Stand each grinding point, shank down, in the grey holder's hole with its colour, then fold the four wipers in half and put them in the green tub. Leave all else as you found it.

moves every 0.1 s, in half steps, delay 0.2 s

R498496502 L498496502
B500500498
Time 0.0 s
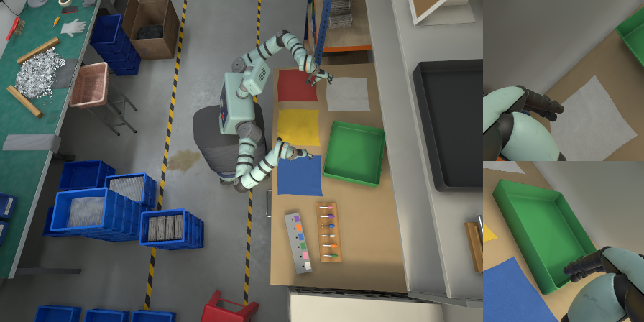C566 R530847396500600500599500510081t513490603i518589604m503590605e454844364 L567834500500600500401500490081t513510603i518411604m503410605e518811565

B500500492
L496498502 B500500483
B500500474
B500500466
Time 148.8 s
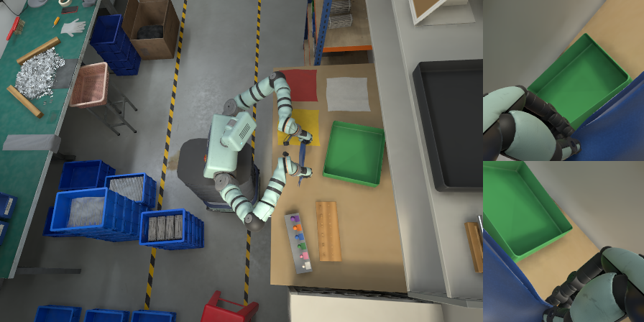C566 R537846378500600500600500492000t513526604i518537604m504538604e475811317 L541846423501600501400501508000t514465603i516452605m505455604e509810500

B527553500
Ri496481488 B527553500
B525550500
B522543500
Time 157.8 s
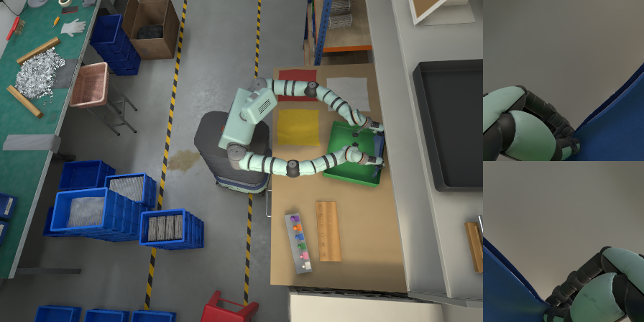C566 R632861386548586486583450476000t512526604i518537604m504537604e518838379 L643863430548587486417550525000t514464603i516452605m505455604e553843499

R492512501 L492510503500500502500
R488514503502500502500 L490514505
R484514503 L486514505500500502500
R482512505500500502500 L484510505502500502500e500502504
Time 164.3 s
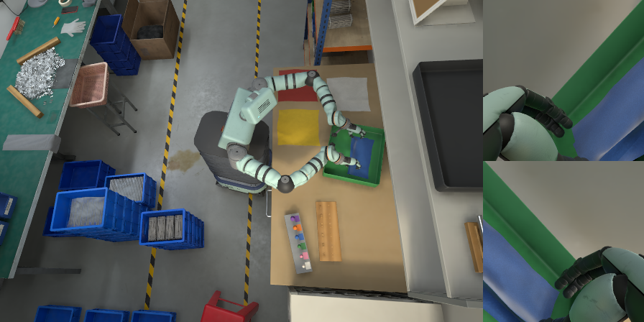C566 R602878394529595491591469473039t512514605i518565605m503565605e507835360 L614877438528596492408529527038t513486605i518436606m504436606e555844520

R474458506503500512500t501495500i500505500m500505500 L465460512505496512500t500506500i500494500m500495500
R467466510503498512500 L455474515503496510500i500496500
R461478515503494510500e488478495 L449484516501496508500
R455486517501494508500 L445490518501494508500m500498500
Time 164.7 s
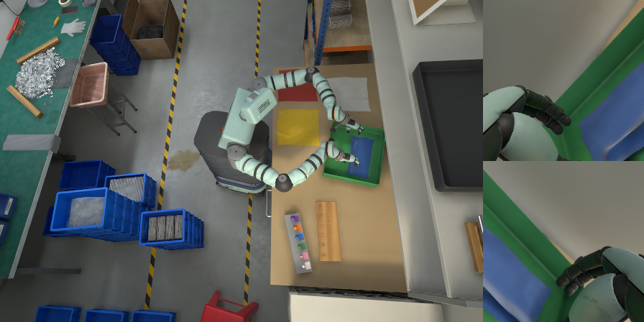C566 R596870396520598494594479473047t513510605i518569606m503569605e505829359 L606869441519598495405520526048t513491605i518430606m503431606e554837521

R451492517501494508500t500499500i500501500m500501500 L442494520501492508500
R451494517501494508500 L442494520501492508500
R451494519501492508500 L443496518501494508500
R451494519501492508500t500499500 L443494518501494508500i500499500
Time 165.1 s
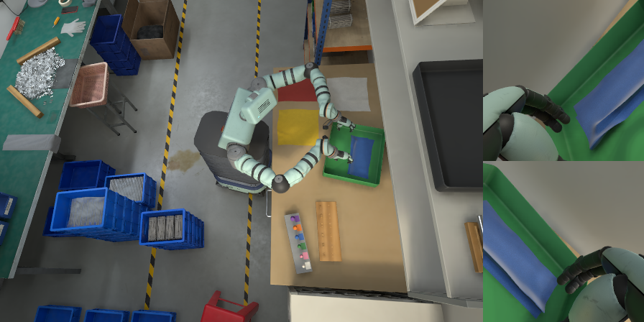C566 R586868400515599496596485478050t513508605i518571606m503571605e500825356 L594868445514599496403514521051t513492605i518429606m503429606e553833526

R451494519501494508500 L442494520501494508500
R451494519501494508500 L442496520501492508500
R451494519501492508500 L443494518501492508500
R451494517501492508500m500501500 L443494518503494508500
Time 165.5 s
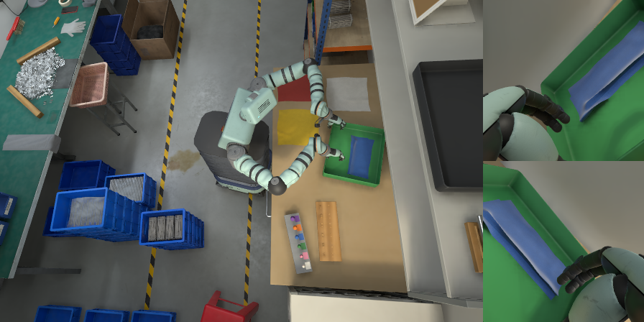C566 R575868404509600498598491483051t513508605i518571606m503571605e497822353 L582867449509600498402509517051t513492605i518429606m503429606e551829530

R451494517501494508500 L443494518503494508500
R453494519501494508500 L445494518502494506500
R457494517501494508500 L449494518502494506500
R461494513500494506500 L457496515502494506500
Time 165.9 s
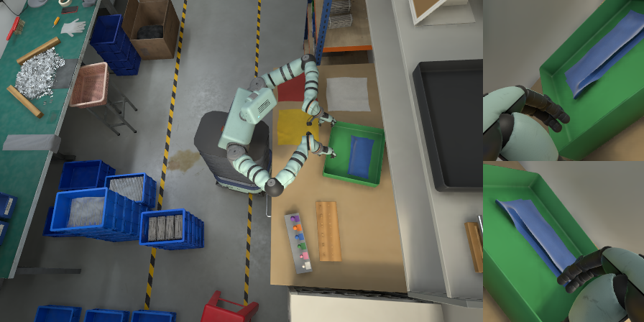C566 R564867408504600499599496488051t513507605i518571606m503572605e493820351 L569867453504600499401504512051t513493605i518429606m503429606e548823532

R473496510500496504500 L469496510502496504500
R483496507 L479496507500498504500
R492496503
hold
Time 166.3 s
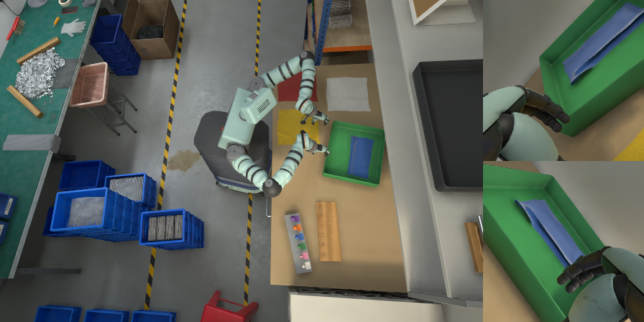C566 R558867410501600500600499491051t513507605i518571606m503572605e491818350 L562866456501600500400501509051t513493605i518429606m503429606e547820533

hold
B499501500
B494505500
B483514500
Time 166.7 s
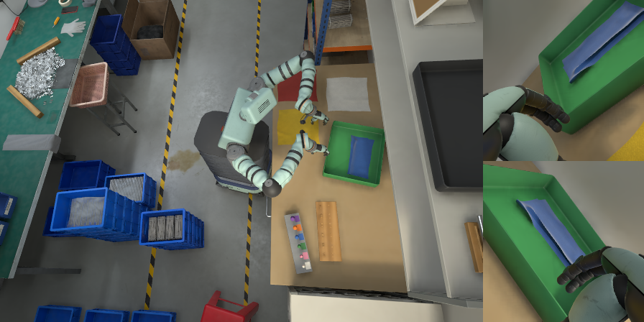C566 R558867410501600500600499491051t513507605i518571605m503572605e491818351 L562867456500600500400500509051t513493605i518429606m503429606e547820533

B472523500
B464530500
B458534500
B457535500
